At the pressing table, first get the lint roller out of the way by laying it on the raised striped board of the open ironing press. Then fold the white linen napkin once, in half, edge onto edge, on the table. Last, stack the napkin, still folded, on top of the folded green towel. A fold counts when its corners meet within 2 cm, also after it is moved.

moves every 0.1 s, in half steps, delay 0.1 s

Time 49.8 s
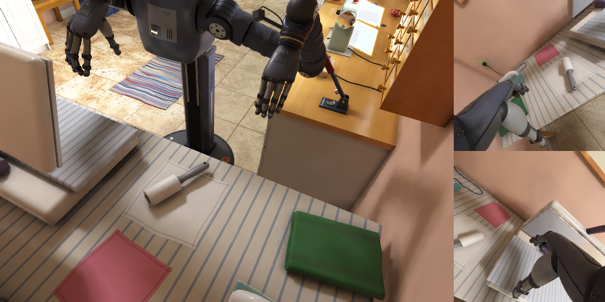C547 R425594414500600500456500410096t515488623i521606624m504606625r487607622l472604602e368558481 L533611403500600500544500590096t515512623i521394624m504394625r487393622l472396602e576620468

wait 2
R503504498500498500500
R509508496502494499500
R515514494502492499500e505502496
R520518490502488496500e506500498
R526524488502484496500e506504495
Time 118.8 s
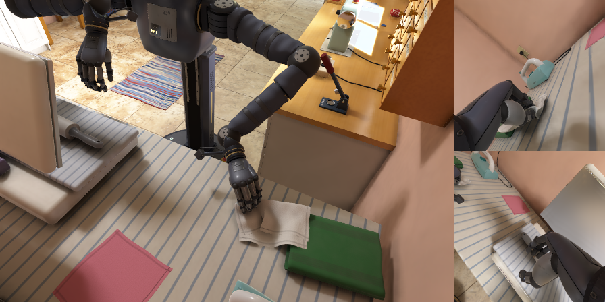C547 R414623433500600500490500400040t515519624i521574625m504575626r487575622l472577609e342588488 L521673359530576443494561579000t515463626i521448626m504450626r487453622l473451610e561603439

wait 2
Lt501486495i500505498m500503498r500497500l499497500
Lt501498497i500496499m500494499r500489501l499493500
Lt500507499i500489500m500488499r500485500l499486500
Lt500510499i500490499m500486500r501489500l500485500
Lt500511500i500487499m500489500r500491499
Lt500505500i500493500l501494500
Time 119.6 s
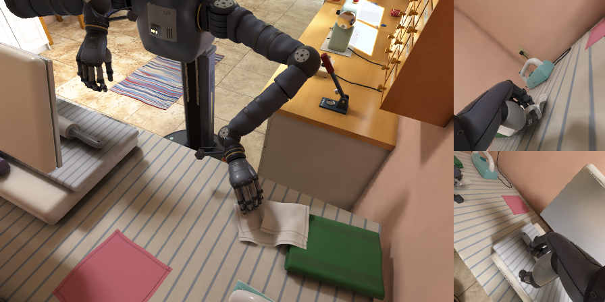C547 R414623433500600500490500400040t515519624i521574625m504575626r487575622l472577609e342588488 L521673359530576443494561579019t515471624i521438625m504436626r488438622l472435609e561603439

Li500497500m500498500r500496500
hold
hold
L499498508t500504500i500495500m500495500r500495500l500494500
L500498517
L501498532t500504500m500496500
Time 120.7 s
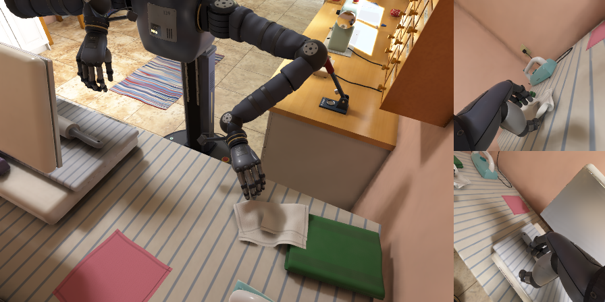C547 R414623433500600500490500400040t515519624i521574625m504575626r487575622l472577609e342588488 L524666371528580447490557581039t515480624i521426625m504426625r488425622l473424610e570601450

L550450507515494514500
L570462497515494516500
L587474490513492518500
L596482485513492518500e526502568
L595486484513492518500e519506556
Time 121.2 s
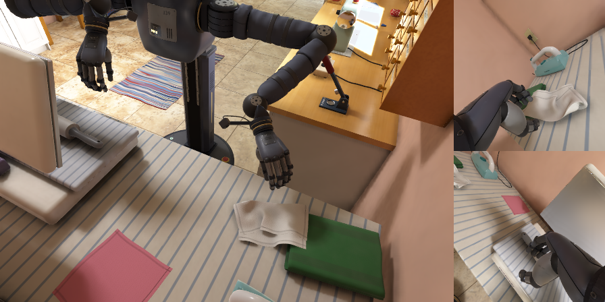C547 R414623433500600500490500400040t515519624i521574625m504575626r487575622l472577609e342588488 L541657371519589459478545587040t515480624i521426625m504426625r488425622l473424610e578599466

L588486484512492516500e513504540
L567488490508494511500e508504527
L542492493505496506500e505502516
L519496496e502500506
Le500500500
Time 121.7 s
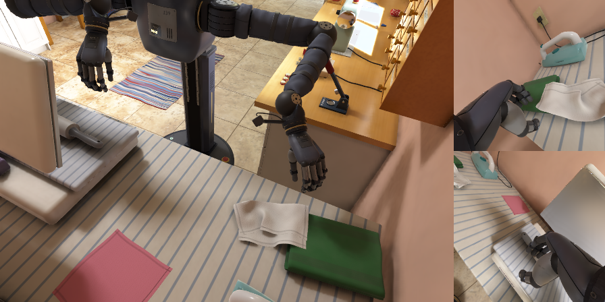C547 R414623433500600500490500400040t515519624i521574625m504575626r487575622l472577609e342588488 L559654368511594467469534589040t515480624i521426625m504426625r488425622l473424610e582600476

hold
hold
L502504499498502497500
L505508496494504492500
L508514491488504487500
L511520484481506482500
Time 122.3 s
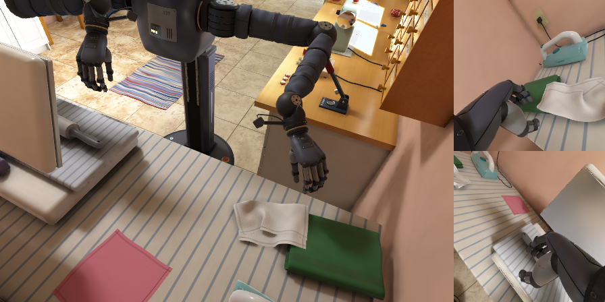C547 R414623433500600500490500400040t515519624i521574625m504575626r487575622l472577609e342588488 L559655367514592464472539588040t515480624i521426625m504426625r488425622l473424610e582600476

L512524483477508480500
L512526483477510480500
L512526483477510480500
L511526484480508480500
L506524485484506485500
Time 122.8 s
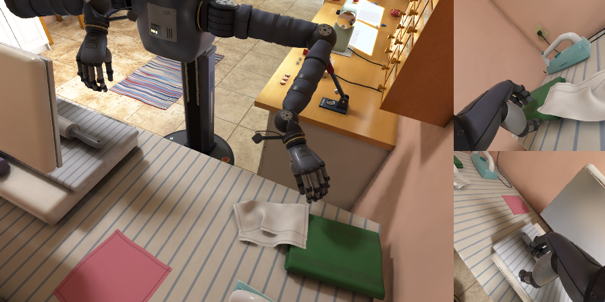C547 R414623433500600500490500400040t515519624i521574625m504575626r487575622l472577609e342588488 L563661362526581447486558581040t515480624i521426625m504426625r488425622l473423610e581601472

L503524488487504490500
L501518492494502495500
L499512496e496494481
Le496492488
hold
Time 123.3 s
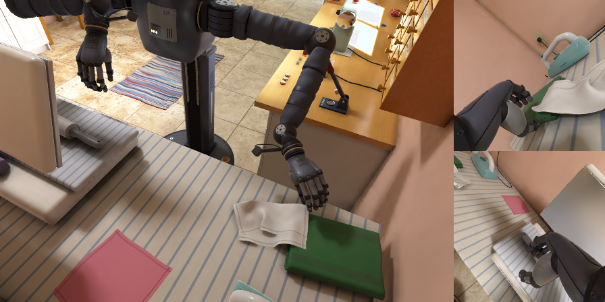C547 R414623433500600500490500400040t515519624i521574625m504575626r487575622l472577609e342588488 L564667359530573439494566575040t515480624i521426625m504426625r488425622l473423610e578600465

hold
hold
L498498491
L497494480
L494492472
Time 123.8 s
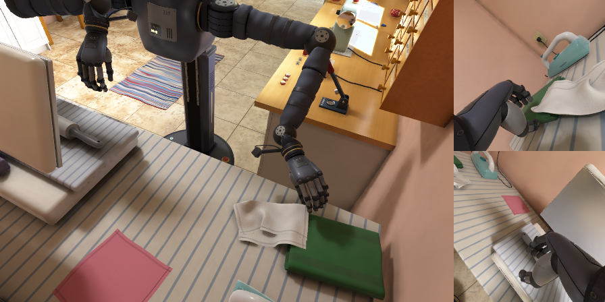C547 R414623434500600500490500400040t515519624i521574625m504575626r487575622l472577609e342588488 L564666358530573439494566575040t515480624i521426625m504426625r488425622l473423610e578600464

L494492472
L493492470
L494494472t500499500m500501500r500503500l500502500
L495498474t501494500i500502500m500502500r500506500l500506500
L496502478t501490499i500504500
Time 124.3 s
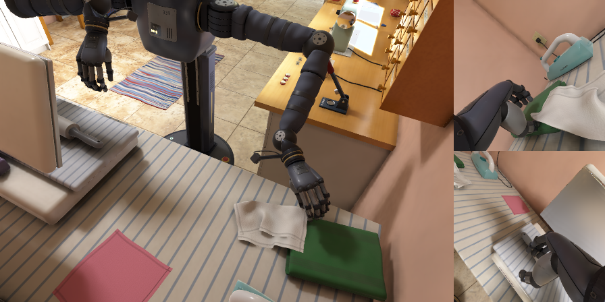C547 R414623434500600500490500400040t515519624i521574625m504575626r487575622l472577609e342588488 L562665350530573439494566575040t514481624i521426625m504426625r488427622l473424610e575600458

L495504486m500502499
L497504492t500492498i500504499m500503499r500503500l500503500
L499502498t500500501i500503500m500504500r500501500l500501500
L498500501t500502500i500501500m500500501r500502500l500502500
L498500504t500498500i500502500m500501500r500502500l500502500
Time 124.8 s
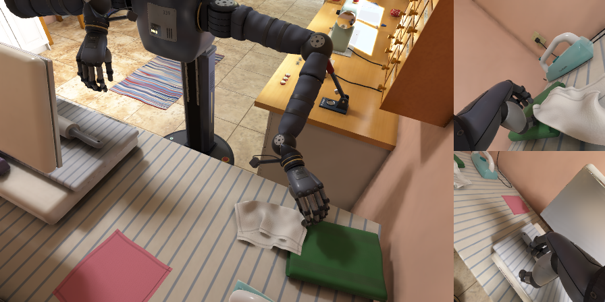C547 R414623433500600500490500400040t515519624i521574625m504575625r487575622l472577609e342588488 L562665347530573439494566575026t515471624i521431625m504430625r488432622l473430610e573600455

L499502506t500498500i500504500m500505500r500505500l500505500
L499502506t500498501
L499502506t500499501i500504500m500508500r500505500l500506500
L499502506t500498500i500504500r500504500
L499502506t500496500i500504500m500505500r500505500l500506500
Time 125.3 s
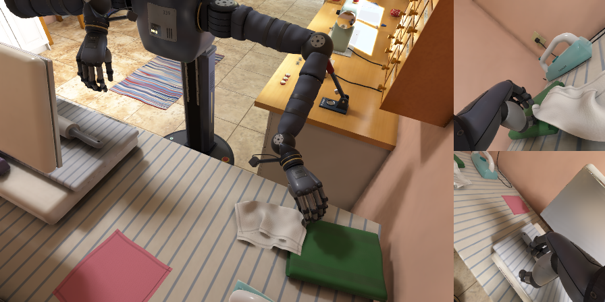C547 R414623433500600500490500400040t515519624i521574625m504575626r487575622l472577609e342588488 L561666348530573439494566575019t515470624i521436625m504437625r488438622l472437610e573600455

L499500506i500504500m500505500r500505500
L500500507t500497500i500504500m500505500
L501500504t500496500i500504500
Lt500496500i500504500
Lt500498500i500501500r500504500l500504500
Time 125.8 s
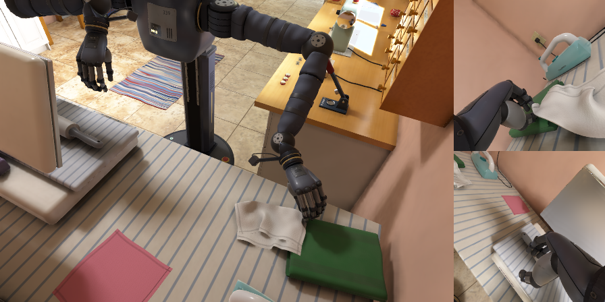C547 R414623433500600500490500400040t515519624i521574625m504575626r487575622l472577609e342588488 L561666349531573439494566575007t515465624i521442625m504444625r488444622l472442610e574600456

Lt500494498i500503499m500503499r500505500l500505500
Lt501489496i500505498m500505498r500505500
Lt501489496i500506498
hold
Lm500501500l500501500
hold
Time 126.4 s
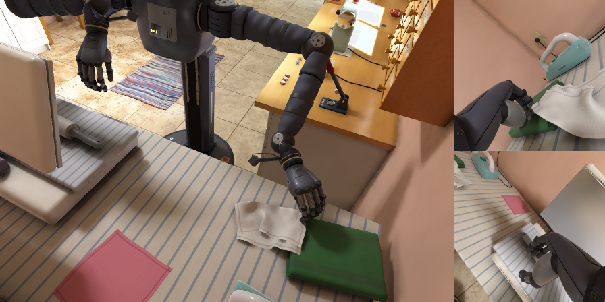C547 R414623433500600500490500400040t515519624i521574625m504575625r487575622l472577609e342588488 L561666349530573439494566575000t515457622i521445624m504449624r488449622l472447610e574600456

L502500499
L506500498
L513498498
L521498494
L525498494
L521498494
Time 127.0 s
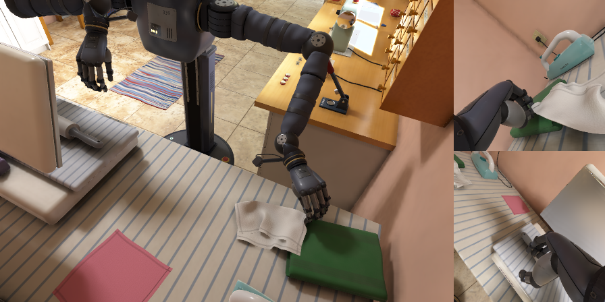C547 R414623433500600500490500400040t515519624i521574625m504575626r487575622l472577609e342588488 L565666348530573439494566575000t515457622i521445624m504449624r488449622l472447610e574600457

L515498496
hold
hold
hold
L509500496
L517500490500498500500
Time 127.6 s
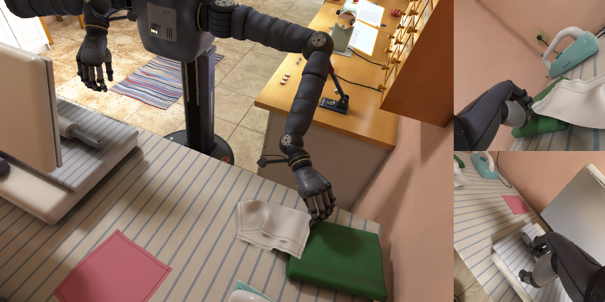C547 R414623433500600500490500400040t515519624i521574625m504575626r487575622l472577609e342588488 L567666348530573439494566575000t515457622i521445624m504449624r488449622l472447610e574600457

L522500483500494500500
L529500478500492500500
L532498476500492500500
L534498475500490500500
L534500475500490500500
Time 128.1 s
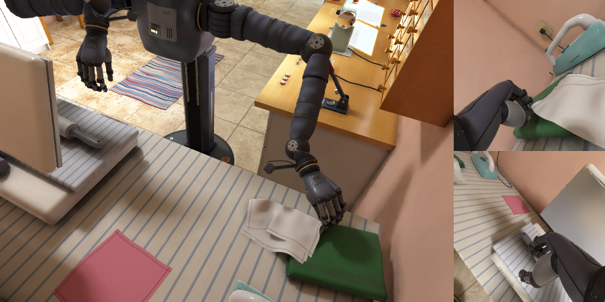C547 R414623433500600500490500400040t515519624i521574625m504575626r487575622l472577609e342588488 L575666342534573441490565575000t515457622i521445624m504449624r488449622l472447610e571601452

L529500476500490500500
L524500479499492498500
L516498485499494498500
L510498493
hold
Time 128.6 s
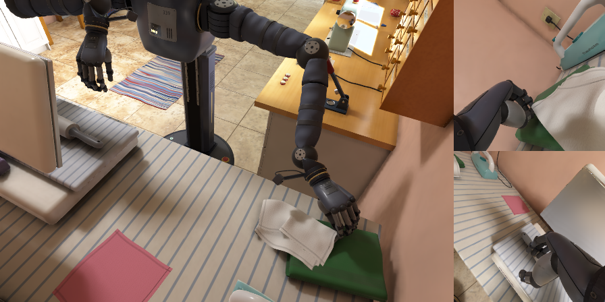C547 R414623433500600500490500400040t515519624i521574625m504575626r487575622l472577609e342588488 L582666337538573443485566574000t515457622i521445624m504449624r488449622l472447610e569601448

hold
hold
hold
L506500495500496500500
L514500489500492500500
L523500480500488500500
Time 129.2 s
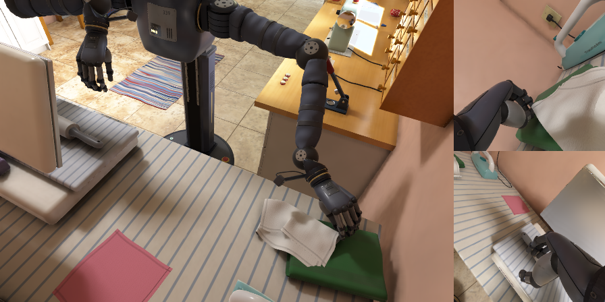C547 R414623434500600500490500400040t515519624i521574625m504575626r487575622l472577609e342588488 L583666336540573444483566573000t515457622i521445624m504449624r488449622l472447610e567602446

L529500476499486498500
L532500473497486500500
L534500475497484500500
L534500475499484498500
L533500478499484498500
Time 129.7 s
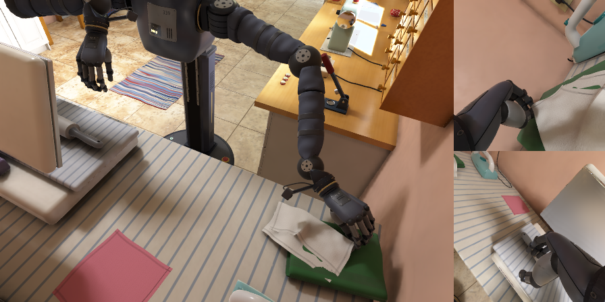C547 R414623433500600500490500400040t515519624i521574625m504575626r487575622l472577609e342588488 L591666330546572448475567570000t515457622i521445624m504449624r488449622l472447610e561604440

L534498479497484500500
L536500481497484500500
L528500484499486498500
L519500488499490498500
L511498494
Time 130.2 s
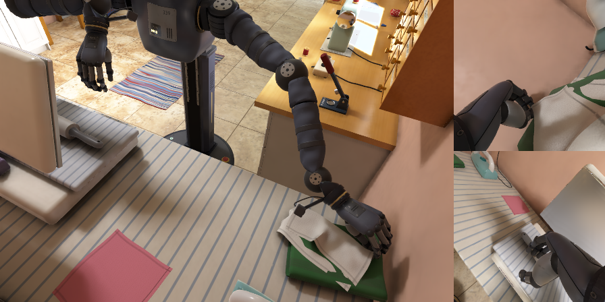C547 R414623433500600500490500400040t515519624i521574625m504575626r487575622l472577609e342588488 L600666325554571454465568565000t515457622i521445624m504449624r488449622l472447610e551611432

hold
hold
hold
hold
hold
hold
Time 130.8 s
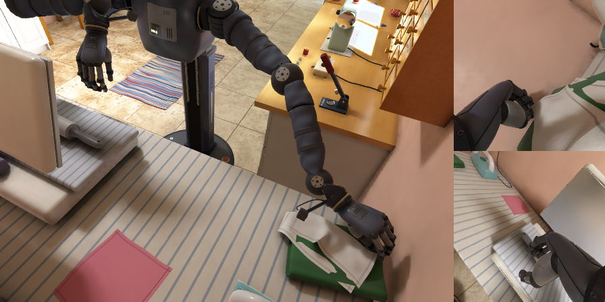C547 R414623433500600500490500400040t515519624i521574625m504575626r487575622l472577609e342588488 L602666324555570455464568564000t515457622i521445624m504449624r488449622l472447610e549612431

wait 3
L502500506
L505500514
L508498521
L511498524
L508500521
L506500515
